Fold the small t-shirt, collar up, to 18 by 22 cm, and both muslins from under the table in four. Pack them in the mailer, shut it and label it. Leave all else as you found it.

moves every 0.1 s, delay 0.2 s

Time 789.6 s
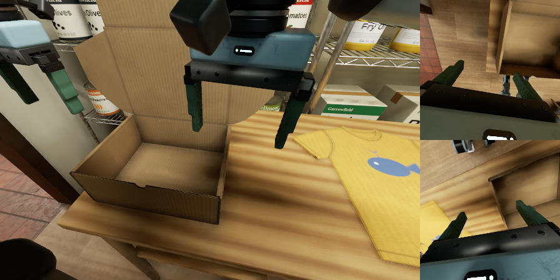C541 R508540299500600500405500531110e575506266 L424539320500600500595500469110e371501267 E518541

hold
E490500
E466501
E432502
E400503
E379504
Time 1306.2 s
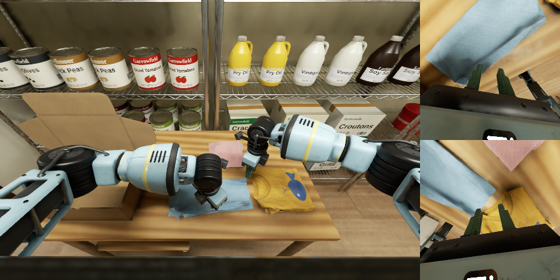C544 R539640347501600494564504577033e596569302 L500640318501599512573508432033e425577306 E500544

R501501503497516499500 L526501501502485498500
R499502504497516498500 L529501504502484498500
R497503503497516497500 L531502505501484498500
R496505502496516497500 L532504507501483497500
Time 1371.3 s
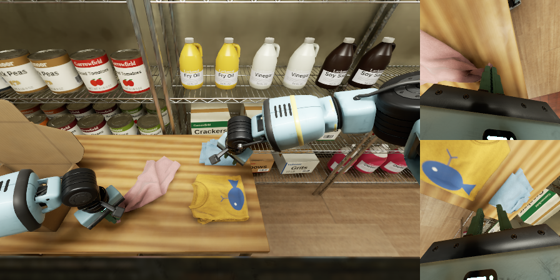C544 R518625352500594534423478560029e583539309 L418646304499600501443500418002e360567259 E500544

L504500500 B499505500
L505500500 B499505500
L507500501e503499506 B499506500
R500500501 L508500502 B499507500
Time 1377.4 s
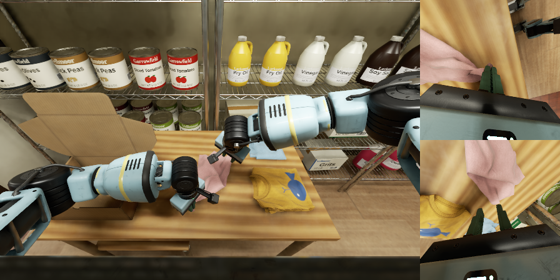C544 R515627357501593537418479554029e578540310 L481646314499600501442500418002e407585297 E500544

R482511524506488493500
R482513522506488493500
R482514521506488494500
R482514520506488494500
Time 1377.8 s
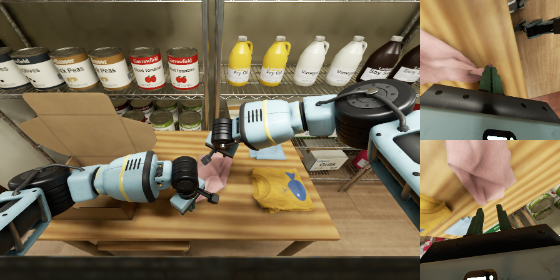C544 R508632367503589545408484537029e566545312 L481646314499600501442500418002e407585297 E500544

R482514520506488493500
R482516519505488493500
R481517518505489494500
R480519518504490493500
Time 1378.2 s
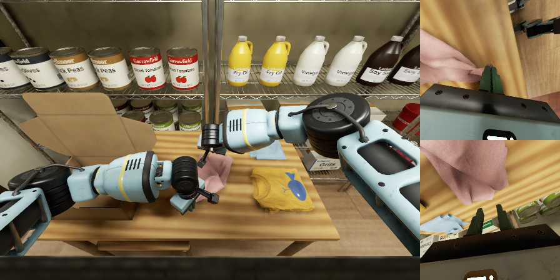C544 R500638376502585553402491518029e555552312 L481646314499600501442500418002e407585297 E500544

R480521517503491493500e468533490
R485523512502493494500e473534489
R492525507501495495500e480532488
R497523503501497497500e487527490
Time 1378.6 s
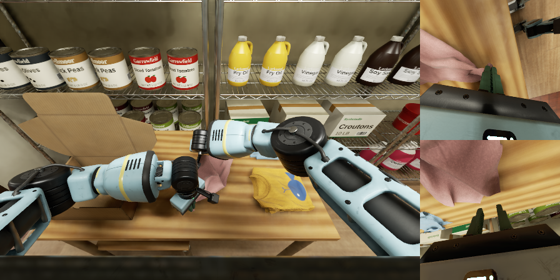C544 R492647383504582556400501505029e542565308 L481646314499600501442500418002e407585297 E500544

R500518501
R500509500
hold
hold
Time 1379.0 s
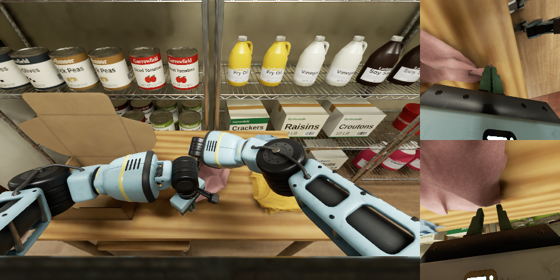C544 R491655383504582557400504502029e538573305 L481646314499600501442500418002e407585297 E500544

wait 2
R500502500
R500504500
R499505500
R499505500
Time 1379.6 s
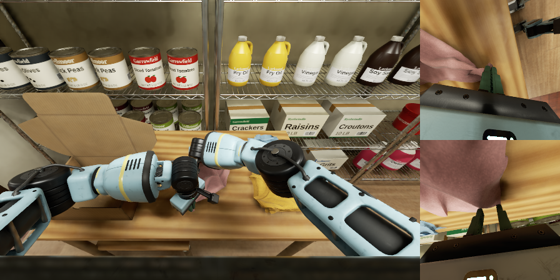C544 R491655383504582557400503503029e537574304 L481646314499600501442500418002e407585297 E500544

R499505499
R500505499
hold
hold
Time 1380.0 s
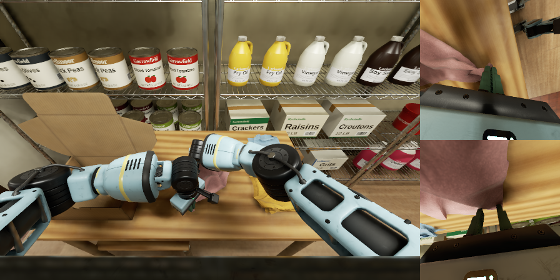C544 R491658383504582557400503502029e536576303 L481646314499600501442500418002e407585297 E500544

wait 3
R500501500
R500502500
R499503500
hold
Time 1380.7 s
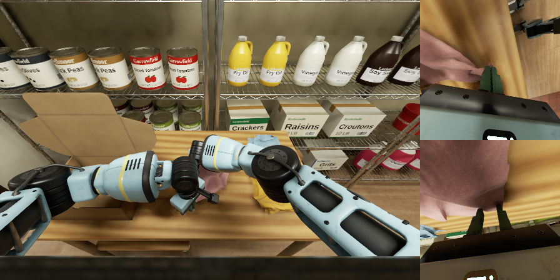C544 R491658383504582557400503502029e536576303 L481646314499600501442500418002e407585297 E500544

R500502500
R500502500
hold
R500501500
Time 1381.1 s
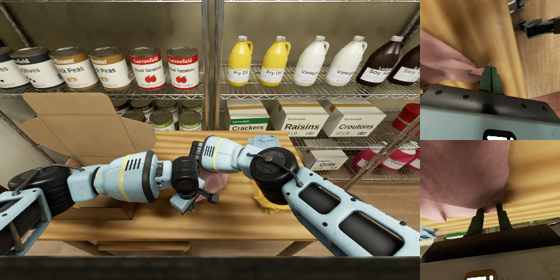C544 R491659383504582557400503503029e535577302 L481646314499600501442500418002e407585297 E500544

R500502500
hold
R500502500
R500503500
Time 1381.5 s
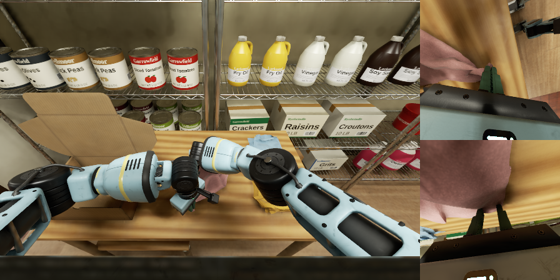C544 R491660383504582557400503502029e535578302 L481646314499600501442500418002e407585297 E500544

hold
hold
hold
R500502500500500500493
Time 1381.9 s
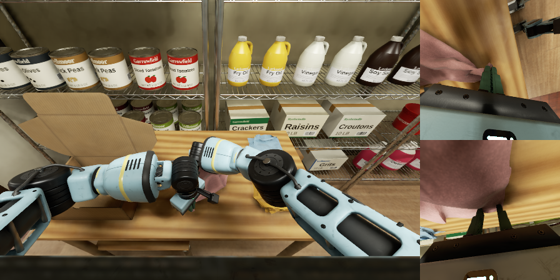C544 R491660383504582558400504502029e534578302 L481646314499600501442500418002e407585297 E500544

hold
R500503500
hold
R500503499499500500493
hold
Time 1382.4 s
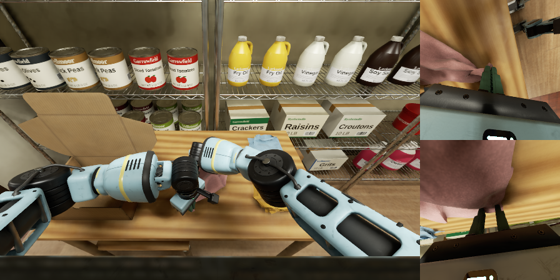C544 R491660383505581558400504502023e534578302 L481646314499600501442500418002e407585297 E500544

hold
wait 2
R500503499499500501493
hold
R501504500
